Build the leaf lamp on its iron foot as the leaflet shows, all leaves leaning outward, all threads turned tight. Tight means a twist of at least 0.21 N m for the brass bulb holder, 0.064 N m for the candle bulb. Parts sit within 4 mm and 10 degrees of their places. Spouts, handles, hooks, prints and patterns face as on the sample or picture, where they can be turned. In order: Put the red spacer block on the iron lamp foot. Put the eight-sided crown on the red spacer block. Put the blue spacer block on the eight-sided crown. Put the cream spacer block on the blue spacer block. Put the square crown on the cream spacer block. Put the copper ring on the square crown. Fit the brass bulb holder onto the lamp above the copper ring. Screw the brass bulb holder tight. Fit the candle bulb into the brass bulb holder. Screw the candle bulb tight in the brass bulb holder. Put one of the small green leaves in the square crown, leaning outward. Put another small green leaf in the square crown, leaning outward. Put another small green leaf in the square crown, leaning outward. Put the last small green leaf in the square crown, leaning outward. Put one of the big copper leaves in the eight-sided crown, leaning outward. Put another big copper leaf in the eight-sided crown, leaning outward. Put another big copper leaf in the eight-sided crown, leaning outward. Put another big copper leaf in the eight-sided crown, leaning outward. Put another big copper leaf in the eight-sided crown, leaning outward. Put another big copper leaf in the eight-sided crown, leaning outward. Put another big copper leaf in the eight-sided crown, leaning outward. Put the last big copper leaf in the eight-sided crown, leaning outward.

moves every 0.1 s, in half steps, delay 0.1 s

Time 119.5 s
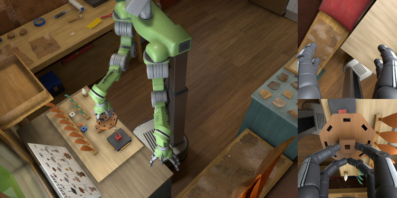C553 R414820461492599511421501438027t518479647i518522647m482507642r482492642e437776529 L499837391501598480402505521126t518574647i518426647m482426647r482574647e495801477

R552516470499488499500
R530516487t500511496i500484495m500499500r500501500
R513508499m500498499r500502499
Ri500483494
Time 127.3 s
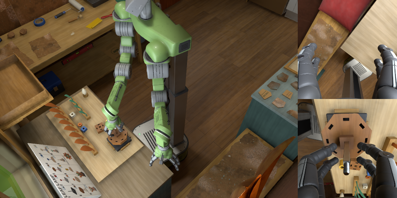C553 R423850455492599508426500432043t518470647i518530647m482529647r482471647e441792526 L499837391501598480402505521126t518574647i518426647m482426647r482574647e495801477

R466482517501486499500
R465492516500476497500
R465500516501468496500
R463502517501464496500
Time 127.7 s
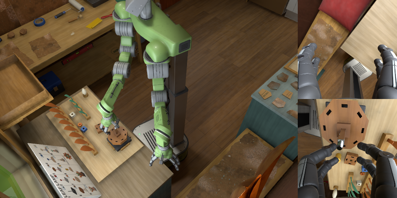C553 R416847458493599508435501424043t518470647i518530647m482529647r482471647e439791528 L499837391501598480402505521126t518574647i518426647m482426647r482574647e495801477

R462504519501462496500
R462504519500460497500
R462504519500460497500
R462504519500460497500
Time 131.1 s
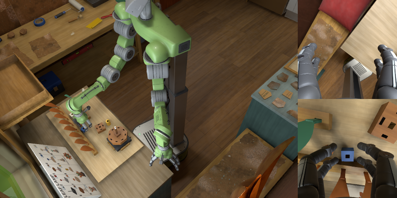C553 R366872477499600501580502439043t518470647i518530647m482530647r482471647e417806535 L499837391501598480402505521126t518574647i518426647m482426647r482574647e495800477

R500514503
R501504504
hold
Rt500503500i500496500m500497500r500503500
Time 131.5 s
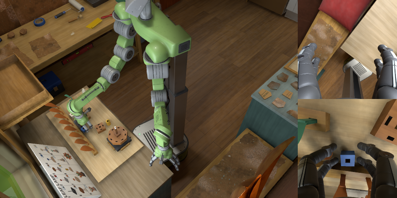C553 R366875477499600501579502439043t518470647i518530647m482530647r482471647e417807535 L499837391501598480402505521126t518574647i518426647m482426647r482574647e495800477

Rt500505500i500494500m500495500r500505500
Rt500505500m500495500r500505500
Rt500505500i500494500m500495500r500505500
Rt500505500i500495500m500495500r500505500
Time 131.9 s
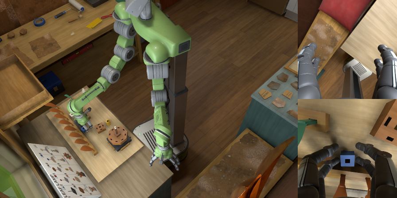C553 R366875477499600501579502439034t518475647i518525647m482526647r482474647e417807535 L499837391501598480402505521126t518574647i518426647m482426647r482574647e495800477

Rt500503499i500495498m500496499r500504499
Rt500509497i500486495m500486496r500514496
Rt500515494i500477490m500476491r500524491
R501494501t500516493i500477489m500473488r500527488
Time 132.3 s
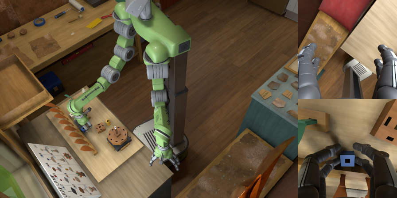C553 R366875477499600501579502439021t518481646i518517645m482522646r482478646e417807535 L499837391501598480402505521126t518574647i518426647m482426647r482574647e495800477

R501478501t500494503i500510504m500498500r500501500
R503454500r500501501
R508426497500498500500
R518404490500496500500m500497500r500504500
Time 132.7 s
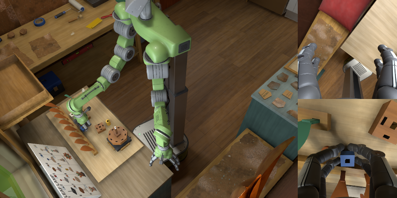C553 R366871477499600501579502439013t518484645i518513644m482522647r482477647e418806535 L499837391501598480402505521126t518574647i518426647m482426647r482574647e495800477

R532396481m500496500
R548398474r500505499
R563408467501502499500m500495499
R573418460500508497500r500505498
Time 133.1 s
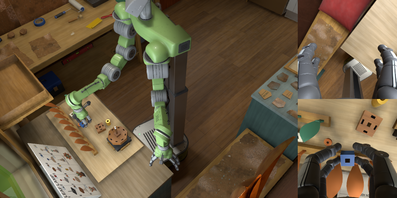C553 R372851473498600501580502440023t518480647i518519646m482523648r482478648e420801533 L499837391501598480402505521126t518574647i518426647m482426647r482574647e495800477

R585432457500510497500m500494498r500506498e528468477
R592440459501512499500
R599452463501514499500m500493498r500506498
R604460466501514499500r500507498
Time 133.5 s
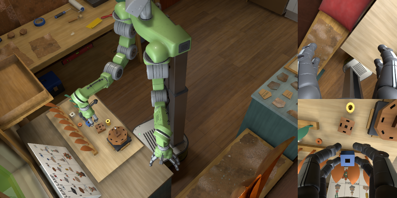C553 R389836464498600501576502436023t518480647i518520646m482522647r482478647e426794529 L499837391501598480402505521126t518574647i518426647m482426647r482574647e495800477

R609468470499514499500m500493498
R612474473499514499500m500492498
R609482481500514497500m500492497r500508498
R603490487501510499500m500491497
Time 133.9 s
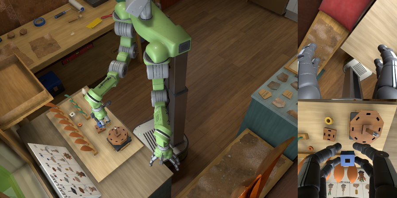C553 R410830457498600501569502428023t518480647i518520646m482522647r482478647e435788528 L499837391501598480402505521126t518574647i518426647m482426647r482574647e495800477

R583498493
R561504495500496500500r500509497
R531502500m500491497
Rr500510497
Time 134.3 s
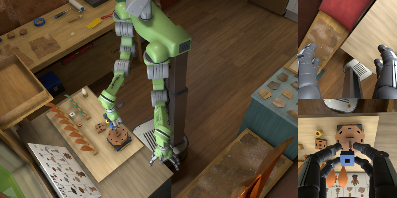C553 R428829455498600502567502426023t518480647i518520646m482522647r482478647e441786527 L500837391501598480402505521126t518574647i518426647m482426647r482574647e495800477

Rm500490497
Rr500510497
Rr500511497
R501500501m500489497
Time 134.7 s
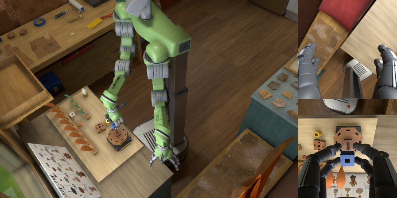C553 R429829455499600502568502426023t518480647i518520646m482522647r482478647e442786528 L499837391501598480402505521126t518574647i518426647m482426647r482574647e495800477

R501504501500502497500
R501510501501502496500r500512497
R500514503503502497500m500488497
R500518503r500512496
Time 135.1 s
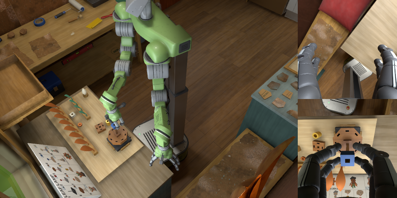C553 R429831454501600502567501426023t518480647i518520646m482522647r482478647e442786527 L499837391501598480402505521126t518574647i518426647m482426647r482574647e495800477

R501520504m500487496r500512496
R501520504
R501518504r500513496
R503518503
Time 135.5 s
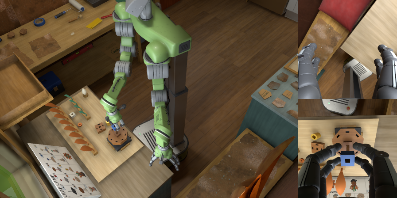C553 R429835455501600503567502426023t518480647i518520646m482522647r482479647e441788527 L499837391501598480402505521126t518574647i518426647m482426647r482574647e495800477

Rm500486496
R500502503m500486495
hold
R500500503m500485495r500514495
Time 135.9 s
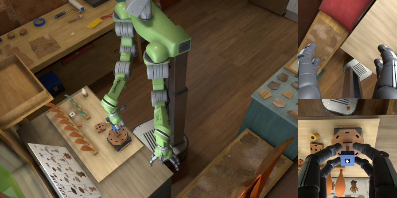C553 R429837455501600503567502426023t518480647i518520646m482522647r482479647e442790527 L499837391501598480402505521126t518574647i518426647m482426647r482574647e495800477

hold
R500502503
R500516503m500485495
R501534504r500515495
R503550503m500484495
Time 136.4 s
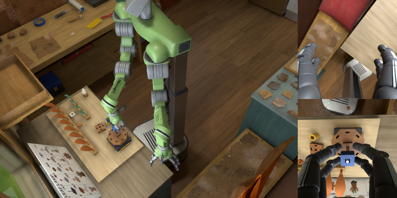C553 R429838455501600503567502426023t518480647i518520646m482521647r482479647e442791527 L499837391501598480402505521126t518574647i518426647m482426647r482574647e495800477

R501558501
R500550503m500484494
R500536503t500497500i500503500m500486495r500513495
R501518504t500492500i500509500m500492496r500507496
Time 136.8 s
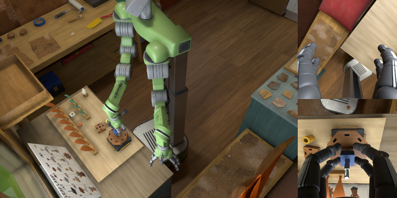C553 R429849454501600503567502426023t518480647i518520646m482521647r482479647e442796528 L499837391501598480402505521126t518574647i518426647m482426647r482574647e495800477

Rt500491500i500509500m500495496r500504496
R501500504i500507500m500497497r500503497
Rm500498498r500502498
Rm500500499r500501499
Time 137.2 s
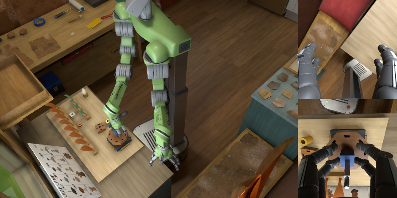C553 R429852455501600503567502426041t518472647i518528647m482522645r482477645e442797529 L499837391501598480402505521126t518574647i518426647m482426647r482574647e495800477

Rm500501499r500500499
Rm500502500r500499500
Rm500503501r500498501
Rm500504501r500496501
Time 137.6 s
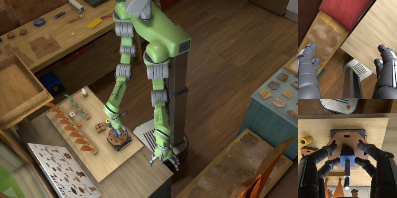C553 R429852455501600503567502426043t518471647i518529647m482524644r482476644e442797529 L499837391501598480402505521126t518574647i518426647m482426647r482574647e495800477

Rm500505502r500495502
R501494501
R501468501r500497501
R500438503t500498500i500502500m500503501r500497501
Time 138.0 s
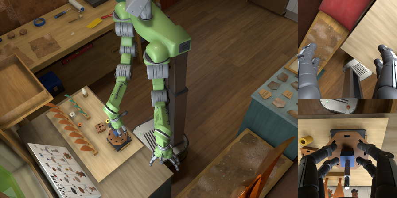C553 R429851455501600503567502426043t518471647i518529647m482528646r482472646e442797529 L499837391501598480402505521126t518574647i518426647m482426647r482574647e495800477

R499418504m500502500r500498500
R493418507
R476434513499498499500
R458456523497498500500
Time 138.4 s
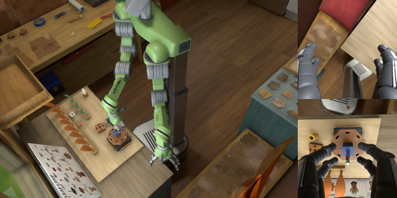C553 R429837455501600502567501426046t518469647i518531647m482530647r482470647e441790528 L499837391501598480402505521126t518574647i518426647m482426647r482574647e495800477

R441472531
R429478537499498501500
R417486547
R406494556499498501500
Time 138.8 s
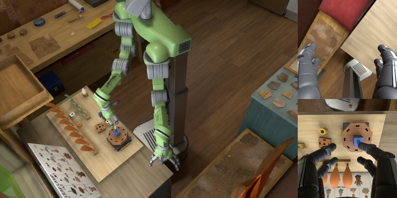C553 R417830460501600501568500426046t518469647i518531647m482531646r482469646e438787531 L499837391501598480402505521126t518574647i518426647m482426647r482574647e495800477

R398502560
R397508561499498501500
R397510559499498504500
R400512558499498504500
